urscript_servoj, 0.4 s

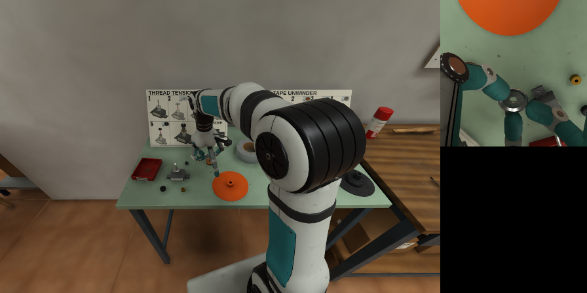R joints -7 9 104 0 67 -71, 537 60 128, 0 -1 -100, 20 98 -1, 23, tips 0 -20 132, 102 -33 138, 12 16 132, -12 16 132, -101 -33 138. Torso joints 531. Base. Head -17 41. Camera 22 162 645, 72 -22 -66, -30 -96 0
servoj([-0.1266, 0.1510, 1.8175, -0.0053, 1.1738, -1.2440])
rq_move(217)
set_thumb([0.000, -0.020, 0.132])
set_index([0.102, -0.033, 0.138])
set_middle([0.012, 0.016, 0.132])
set_ring([-0.012, 0.016, 0.132])
set_little([-0.101, -0.033, 0.138])
set_torso([0.531])
set_base([0.000, 0.000, 0.0000])
set_head([-0.3000, 0.7209])

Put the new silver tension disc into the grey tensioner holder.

servoj([-0.3221, 0.3010, 1.6365, 0.0003, 1.2033, -1.0652])
rq_move(219)
set_thumb([0.000, -0.019, 0.132])
set_index([0.102, -0.034, 0.138])
set_middle([0.012, 0.015, 0.132])
set_ring([-0.012, 0.015, 0.132])
set_little([-0.102, -0.033, 0.138])
